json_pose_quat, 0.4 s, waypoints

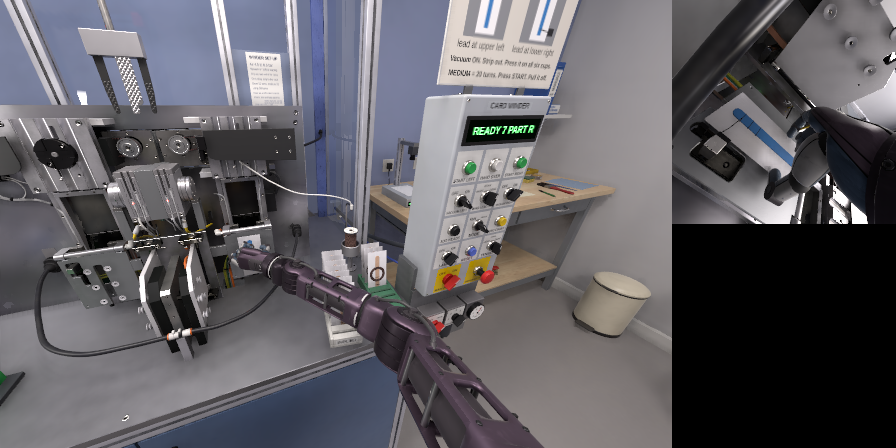R 756 -2 146, 100 -1 6, 1 100 -1, 32, tips 13 9 92, 13 69 93, 5 38 53, -9 36 47, -18 35 43. Base. Head -20 26. Camera 137 -33 496, 85 -31 -43, -34 -94 0
{"arm": {"position": [0.756, -0.002, 0.146], "rotation": [0.727, 0.002, 0.687, -0.006], "gripper": 0.032, "thumb": [0.013, 0.009, 0.092], "index": [0.013, 0.069, 0.093], "middle": [0.005, 0.038, 0.053], "ring": [-0.009, 0.036, 0.047], "little": [-0.018, 0.035, 0.043]}, "base": [0.000, 0.000, 0.000], "head": [-0.350, 0.449]}

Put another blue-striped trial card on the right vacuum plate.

{"arm": {"position": [0.757, -0.003, 0.146], "rotation": [0.727, 0.001, 0.687, -0.005], "gripper": 0.040, "thumb": [0.012, 0.003, 0.097], "index": [0.013, 0.075, 0.097], "middle": [0.005, 0.037, 0.062], "ring": [-0.009, 0.034, 0.055], "little": [-0.018, 0.033, 0.048]}}
